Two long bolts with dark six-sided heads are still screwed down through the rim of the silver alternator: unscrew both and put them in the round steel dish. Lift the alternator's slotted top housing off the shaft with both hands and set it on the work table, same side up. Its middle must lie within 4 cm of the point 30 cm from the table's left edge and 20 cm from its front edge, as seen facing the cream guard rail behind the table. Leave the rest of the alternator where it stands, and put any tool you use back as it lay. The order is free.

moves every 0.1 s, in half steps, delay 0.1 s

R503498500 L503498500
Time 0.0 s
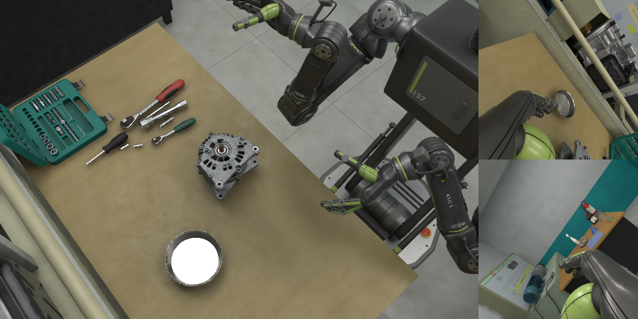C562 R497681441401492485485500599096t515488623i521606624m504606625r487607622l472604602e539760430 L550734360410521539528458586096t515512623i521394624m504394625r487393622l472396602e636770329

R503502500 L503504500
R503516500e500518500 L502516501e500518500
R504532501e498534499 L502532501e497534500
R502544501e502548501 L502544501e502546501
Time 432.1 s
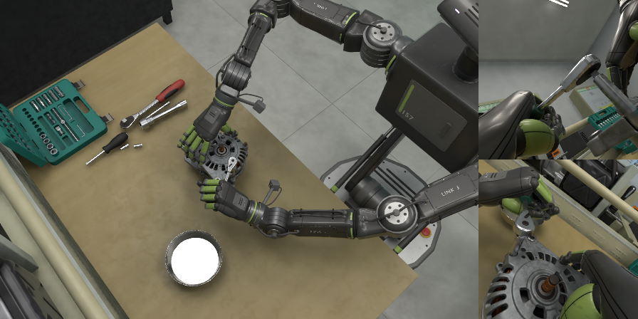C562 R482780409500599485429490430096t522469615i528606623m498610624r476613616l461623584e529731503 L470769371408531526528595485000t524433606i521455562m506460564r490464557l482466549e591756345

L506502499495500493500
R503506503 L504502498495500491500
L503504500495500491500
L502504501494500492500
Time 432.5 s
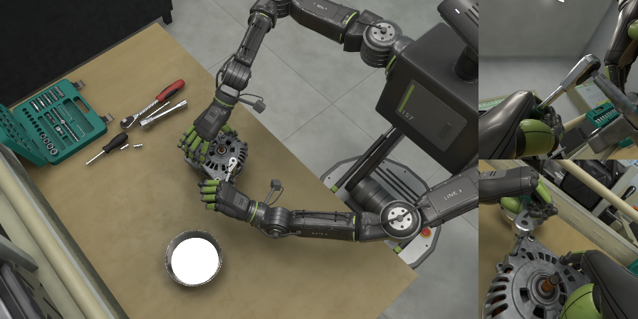C562 R482780409500599485429490430096t522469615i528606623m498610624r476613616l461623584e529731503 L471770371410537525534593484000t524433606i521455562m506460564r490464557l482466549e592755341

hold
hold
hold
L500498503501504506500
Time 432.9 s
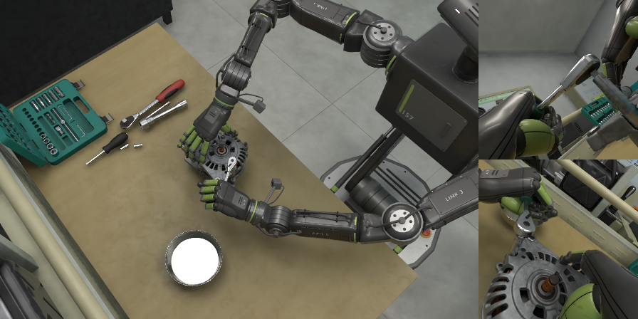C562 R482780409500599485429490430096t522469615i528606623m498610624r476613616l461623584e529731503 L470771371412541524537591482000t524433606i521455562m506460564r490464557l482466549e592755341

L501496506501506508500
L506496502500500510500
L511496496499494507500
L507498498499500504500
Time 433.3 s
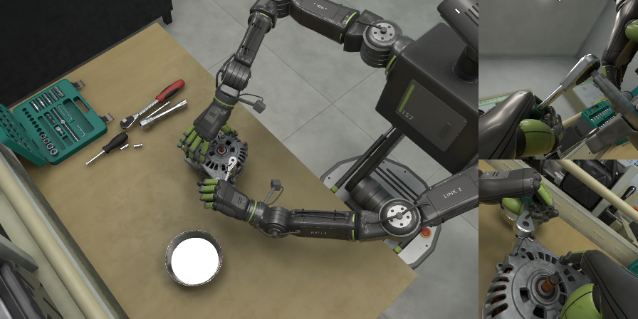C562 R482780409500599485429490430096t522469615i528606623m498610624r476613616l461623584e529731503 L471771372410537525533593483000t524433606i521455562m506460564r490464557l482466549e592756342

L499500507497510500500
L501502506496504499500
L505500497496494499500
L505498494498496499500i499505500r500497502
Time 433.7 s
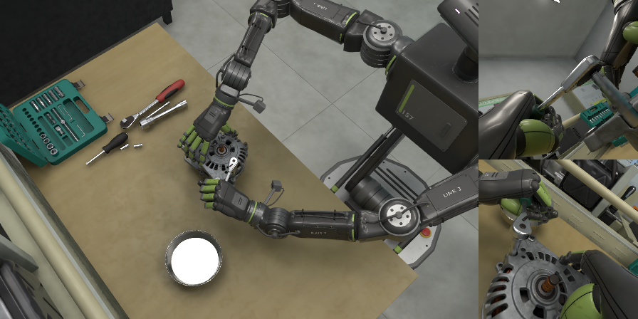C562 R482780409500599485429490430096t522469615i528606623m498610624r476613616l461623584e529731503 L471771372411538526534592482000t524433606i521455562m506460564r490464557l482466549e592755341

L500498500i499505498r500496503
L499496502499502502500r500495503
Lr499495502
Lr498496499
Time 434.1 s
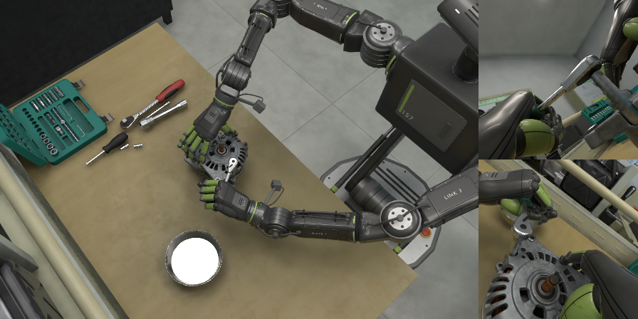C562 R482780409500599485429490430096t522469615i528606623m498610624r476613616l461623584e529731503 L470771372411538526534592481000t524433606i521455562m506460564r491461562l483466550e591755342

Lr498498496
hold
L503498497497496500500i499504500r500502497
R503506503500504500500 L502498494496492502500i499505498r500502497
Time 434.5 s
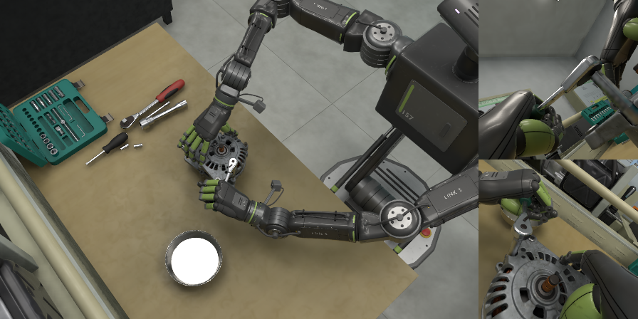C562 R482780409500599485429490430096t522469615i528606623m498610624r476613616l461623584e529731503 L470771372411538525534592481000t524433606i521455562m506460564r490460562l482466549e592755342

L505500491493490502500
R505506504501504498500 L505500491493492502500r500501495
L504500493496494502500r499500493
Lr499499493
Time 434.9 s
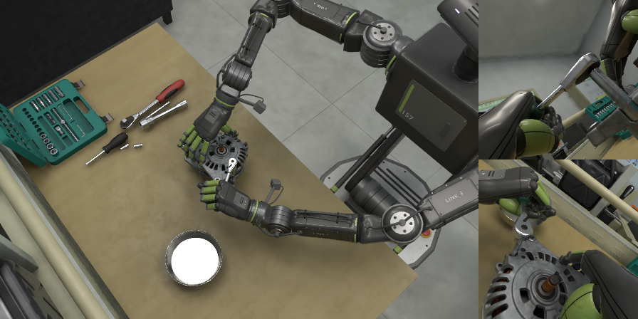C562 R482780409500599486428490431096t521470615i528606623m499610624r476613616l461623584e529731503 L471771370410538519535592480000t524433606i521455562m506460564r491463560l483466550e593757341

hold
hold
R503506505498508499500 L501498493496490502500i499504500r499497501
R503506505498512499500 L499498489495484503500i499505499r499495502
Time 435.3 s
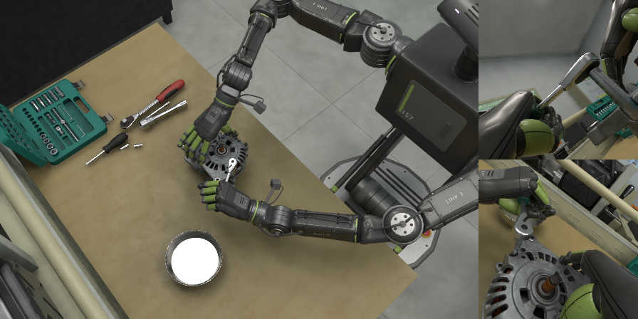C562 R482780409500599486428490432096t521469615i528605624m499610624r476613616l461623584e529731503 L471771370409538518535592481000t525433606i521455562m506460564r491464558l483466550e594758341

L500500490496488502500r498494502
hold
Lr498496499
Lm499500500r498497496
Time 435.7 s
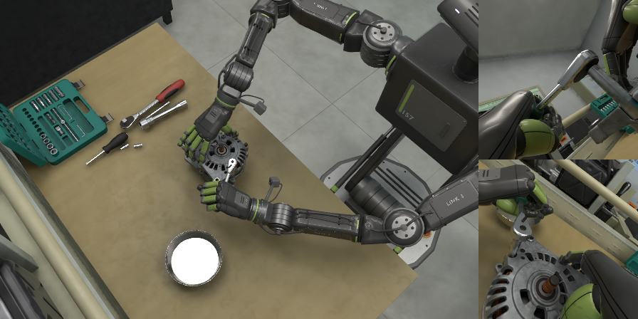C562 R482780409500599485426490434096t519470615i529605624m499610624r477614616l461623584e529731503 L470771369409538513536592482000t525433606i521455562m506460564r490462562l483466552e594760341

R503506505500506500500 L499498494496494502500
R505506507500510500500 L498498490495488503500
R505506507500514500500 L496500489495482503500e502516517
R504506508500514500500 L498500490e499510514
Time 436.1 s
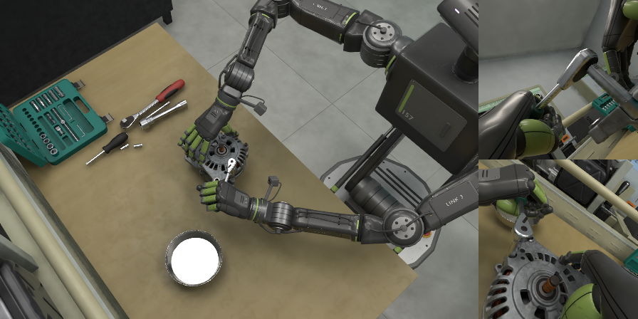C562 R482780409499599485424490436096t517470615i529605624m499610624r478615616l461623584e529731503 L470771368408538509536592483000t525433606i521455562m505460564r490463561l483466552e595761342

Rt501519509 L499500492496490502500e498506512
Rt503519509
R504506508
Rt504520509
R504506508500512500500 L500500490497486503500
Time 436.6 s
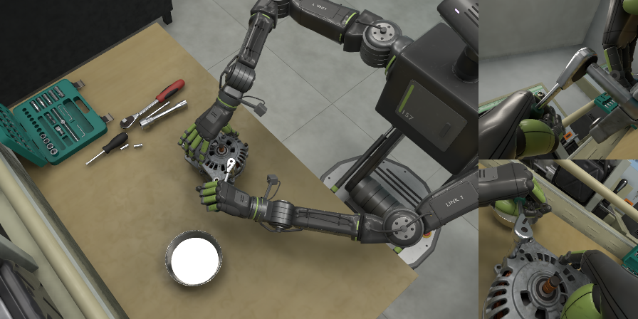C562 R482780409499599485423490436096t517469614i529605624m500611624r478615616l461623584e529730503 L470771368408539508537591483000t525433606i521455562m505460564r490463561l483466552e595761342

R505506507500516500500 L500502487497480503500
R505506507500516500500 L500502487497482503500i499504501m501500499r500499497e500518518
Li499505499m502500499r500498494e497508516
R502506507 Lr500499493
